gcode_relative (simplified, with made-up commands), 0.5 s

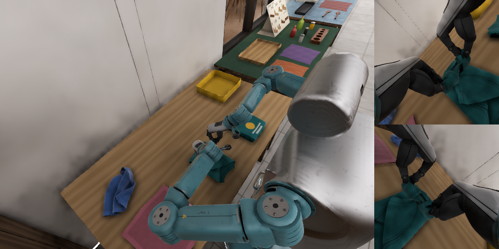R 425 -48 921, -1 9 -100, 95 31 2, 0, tips 16 36 125, 22 50 126, 5 49 125. L 424 59 920, -1 -9 -100, -95 31 -2, 1, tips 17 -35 125, 22 -51 126, 5 -50 126. Base. Camera 123 459 1719, 45 -48 -75, -78 -62 -7

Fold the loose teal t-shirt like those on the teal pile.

T1 G91 G1 X-42.7 Y0.8 Z-21.5 A-0.4 B-0.2 C0.0 S0.0
T2 G91 G1 X-43.2 Y0.8 Z-21.3 A0.0 B-0.7 C0.1 S0.0
